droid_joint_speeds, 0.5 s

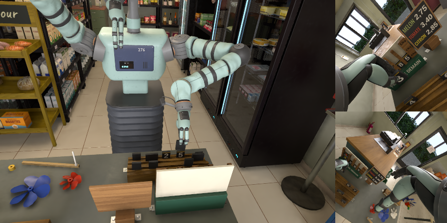R joints 140 55 -85 103 -110 104 -135, 403 -40 540, 0 0 -100, 100 0 0, 81, tips 13 -10 103, 18 89 104, 3 90 105. L joints 87 64 -93 122 57 -78 119, 500 168 202, 17 0 -99, -99 -1 -17, 6, tips 13 -30 104, 18 -47 105, 3 -49 105. Torso joints 302. Base. Camera 1074 8 701, -83 14 -53, 14 99 5

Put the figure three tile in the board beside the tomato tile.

[0.00, 0.00, 0.00, 0.00, 0.00, 0.00, 0.00, 0.00, 0.000, 0.000, 0.000, 0.000, 0.000, 0.000, 0.000, 0.000, 0.000, 0.21, 0.01, 0.02, -0.75, 0.49, 0.56, -0.97, 1.00, 0.000, 0.000, 0.000, 0.000, 0.000, 0.000, 0.000, 0.000, 0.000, 0.000, 0.000, 0.000, 0.000]
